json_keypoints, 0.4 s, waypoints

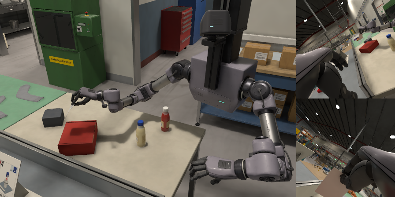R 542 -586 284, 59 -55 -59, 43 -41 81, 0, tips 15 40 123, 21 49 125, 5 49 124, -12 43 55, -28 41 51. L 534 227 287, 8 -45 -89, -34 83 -44, 66, tips 15 -6 124, 24 -87 126, 5 -87 125, -14 -87 122, -36 -87 109. Base. Camera 1143 508 966, -65 -58 -49, -67 75 -1
{"right": {"points": [472.1, -519.3, 354.6, 538.1, -581.8, 275.5, 546.7, -589.9, 291.7], "thumb": [14.5, 39.9, 122.8], "index": [20.5, 48.9, 125.1], "middle": [5.0, 49.3, 124.1], "ring": [-11.8, 42.7, 55.4], "little": [-27.8, 40.6, 50.7]}, "left": {"points": [524.0, 279.9, 393.9, 518.9, 262.2, 267.7, 548.4, 190.9, 306.0], "thumb": [15.0, -6.1, 124.3], "index": [24.1, -87.0, 125.8], "middle": [5.0, -87.3, 125.2], "ring": [-14.4, -87.5, 121.6], "little": [-36.5, -87.0, 109.4]}, "base": [0.0, 0.0, 0.000]}

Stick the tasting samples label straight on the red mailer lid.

{"right": {"points": [472.7, -520.2, 355.4, 538.7, -582.5, 276.3, 547.3, -590.7, 292.4], "thumb": [18.6, 64.6, 111.5], "index": [18.6, 28.6, 115.4], "middle": [5.0, 35.0, 115.1], "ring": [-11.5, 41.6, 56.6], "little": [-27.7, 40.7, 50.7]}, "left": {"points": [524.4, 279.0, 393.8, 519.3, 261.1, 267.7, 548.7, 189.9, 306.0], "thumb": [15.3, -7.0, 124.4], "index": [23.9, -87.2, 125.8], "middle": [5.0, -86.8, 125.4], "ring": [-14.2, -86.9, 121.6], "little": [-36.8, -87.8, 109.4]}, "base": [0.2, -1.1, 0.000]}
